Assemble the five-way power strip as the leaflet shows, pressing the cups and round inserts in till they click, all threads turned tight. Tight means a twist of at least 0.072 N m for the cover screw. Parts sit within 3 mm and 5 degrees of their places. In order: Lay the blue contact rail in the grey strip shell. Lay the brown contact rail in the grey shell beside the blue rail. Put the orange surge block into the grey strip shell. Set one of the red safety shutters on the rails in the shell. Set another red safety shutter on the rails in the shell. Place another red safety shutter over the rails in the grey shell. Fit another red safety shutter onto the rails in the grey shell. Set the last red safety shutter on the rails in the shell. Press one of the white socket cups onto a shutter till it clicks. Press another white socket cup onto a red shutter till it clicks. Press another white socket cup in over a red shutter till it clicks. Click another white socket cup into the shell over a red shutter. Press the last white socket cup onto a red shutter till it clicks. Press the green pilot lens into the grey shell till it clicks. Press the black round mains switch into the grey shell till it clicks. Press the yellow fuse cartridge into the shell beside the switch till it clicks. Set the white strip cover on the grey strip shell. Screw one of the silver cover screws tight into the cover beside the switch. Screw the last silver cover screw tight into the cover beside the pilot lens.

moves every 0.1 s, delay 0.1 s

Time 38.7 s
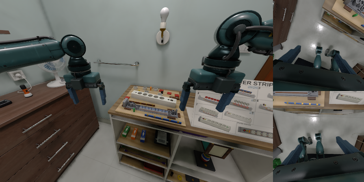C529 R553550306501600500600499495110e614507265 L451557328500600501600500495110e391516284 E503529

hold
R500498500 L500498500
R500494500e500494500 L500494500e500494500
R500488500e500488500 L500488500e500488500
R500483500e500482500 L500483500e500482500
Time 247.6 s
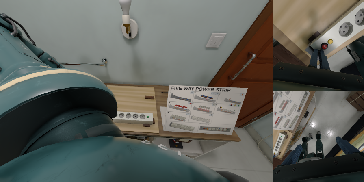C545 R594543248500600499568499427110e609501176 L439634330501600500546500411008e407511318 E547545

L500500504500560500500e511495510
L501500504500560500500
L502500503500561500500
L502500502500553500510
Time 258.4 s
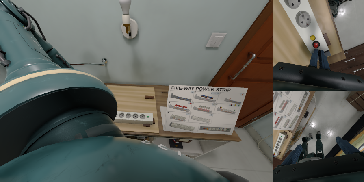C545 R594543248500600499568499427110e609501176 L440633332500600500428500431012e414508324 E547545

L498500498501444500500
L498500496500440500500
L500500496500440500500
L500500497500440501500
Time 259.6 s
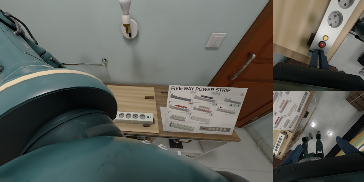C545 R594544248500600499568499427110e609501176 L439634331500600500503500400007e409511320 E547545

L502500503500560500500e511496509
L502500503500556500500
L502500501500535500500
L501500501500514500500
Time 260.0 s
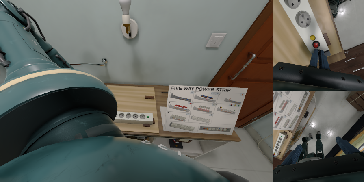C545 R594543248500600499568499427110e609501176 L439634332500600500427500432007e414508324 E547545

hold
hold
L499500499501475499510
L498500498501450499508
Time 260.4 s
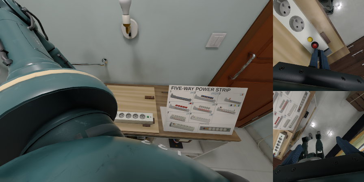C545 R594543248500600499568499427110e609501176 L440634332500600500419500442007e415508325 E547545

L499501497500440500500
L499501497499443500500
L499500498500456500500
L499500498500472500500
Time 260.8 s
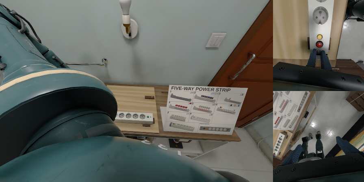C545 R594543248500600499568499427110e609501176 L439634331501600500484500401015e410510321 E547545

L500500499500478500500
L500500499500480500500
L500500499500480500500
L500500499500478500500
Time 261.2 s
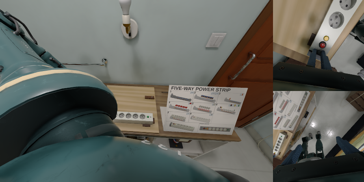C545 R594543248500600499568499427110e609501176 L439634330501600501521500402015e408511319 E547545

L501500498500465500500e491504492
L501500497499457500485
L501500499500491500500
L499500502500534500500
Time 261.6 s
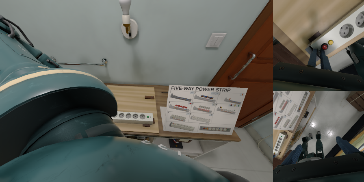C545 R594543248500600499568499427110e609501176 L439634330501600500564500423009e405513316 E547545

L499500503500556500500
L499500504500560500500e510494509
L500500504500561500500
L501500504501560500500
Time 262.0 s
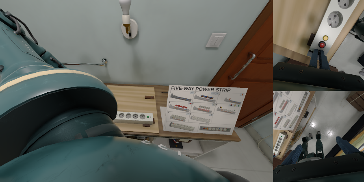C545 R594543248500600499568499427110e609501176 L439634330501600500503500400008e409511320 E547545

L502500503501560500500
L502500503501552500510
L501500501500511500507
L499500499500466500500
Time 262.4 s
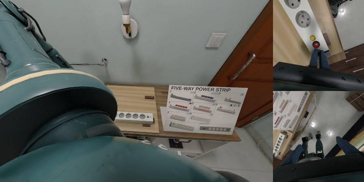C545 R594543248500600499568499427110e609501176 L440634332501600500427501431009e414508325 E547545

L498500497500444500500e483507486
L498500497500440500500
L500500497500440500500
L500500496500439500500
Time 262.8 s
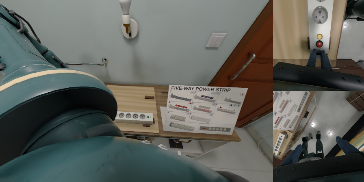C545 R594543248500600499568499427110e609501176 L439634331501600500484501401015e409510320 E547545

L501500496500439500500
L501500497500447500485
L500500500500490500500
L499500502500534500500e504497504
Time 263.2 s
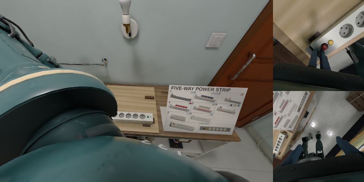C545 R594543248500600499568499427110e609501176 L439634330501600501564500423008e405513316 E547545

L499500503500556500500
L499500504500560500500
L500500504500560500500
L501500504501560500500
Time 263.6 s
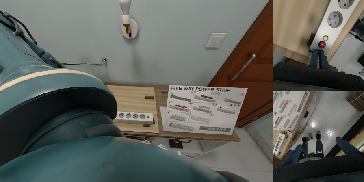C545 R594543248500600499568499427110e609501176 L439634331501600500504500400007e409511320 E547545

L502500503501561500500e512496510
L500500500500497500510
L499500499500472500507
hold
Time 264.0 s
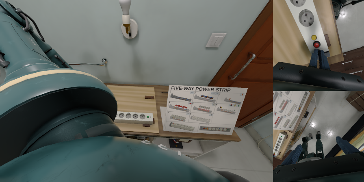C545 R594543248500600499568499427110e609501176 L439634331501600500452500412012e412509322 E547545

hold
hold
L499500499499477500500
L499500497499454501500
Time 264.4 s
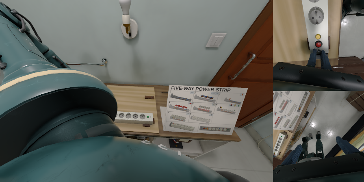C545 R594543248500600499568499427110e609501176 L439634331501600500463501407015e411509322 E547545

L500500497500444501500
L500500497500447500485
L500500498500466500500
L500500499500487500500
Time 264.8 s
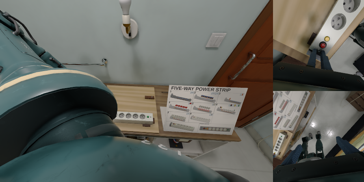C545 R594543248500600499568499427110e609501176 L439634330501600500534500406012e407511318 E547545

L500500500500498500500
L500500501500501500500
L500500501500504500500
L500500501500508500500
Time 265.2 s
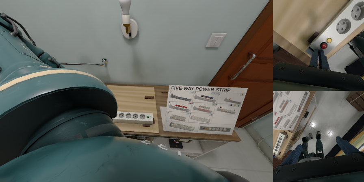C545 R594543248500600499568499427110e609501176 L439634330500600500544500410007e407512318 E547545

L500501501500509500500
L500501501500509500500
L500500501500510500500
L500500501500511500500
